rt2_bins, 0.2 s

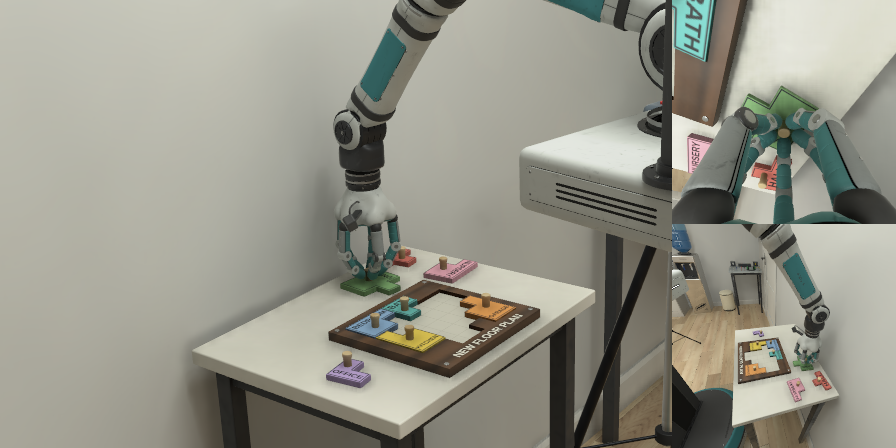R 666 72 32, -1 0 -100, 96 -28 -1, 20, tips 0 -18 146, 17 -5 146, 11 15 146, -10 14 146, -16 -5 146. Base. Camera -769 1166 752, 77 -55 -33, -60 -80 -6

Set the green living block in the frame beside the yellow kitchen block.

0 128 128 128 128 128 128 221 128 127 130 131 127 130 129 129 130 127 130 130 127 127 129 128 128 128
